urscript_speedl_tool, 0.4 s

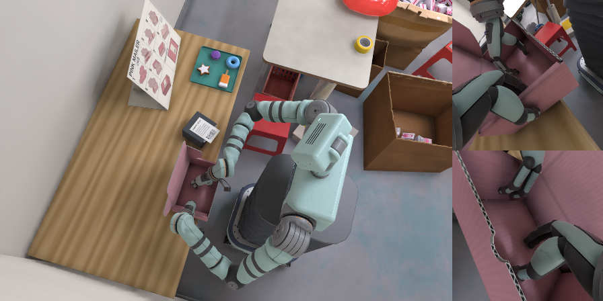R 26 1564 418, 5 100 1, -99 5 -15, 47, tips 13 10 104, 18 69 105, 3 68 105. L -21 1546 291, -1 100 -9, -19 -9 -98, 20, tips 13 -24 104, 18 -56 105, 3 -58 104. Base. Camera 2380, 8 93 35, 100 -8 0

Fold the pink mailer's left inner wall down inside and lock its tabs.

speedl(in_tool([0.000, 0.000, 0.000, 0.00, 0.00, 0.00]), a=5) # right
rq_move(100) # right
set_thumb([0.000, 0.000, 0.000]) # right
set_index([-0.002, -0.004, 0.002]) # right
set_middle([0.000, 0.000, 0.000]) # right
speedl(in_tool([0.000, 0.002, -0.004, 0.20, 0.00, 0.01]), a=5) # left
rq_move(245) # left
set_thumb([0.000, -0.013, -0.005]) # left
set_index([0.001, 0.009, -0.003]) # left
set_middle([0.000, 0.007, -0.002]) # left
set_base([0.000, 0.000, 0.000])
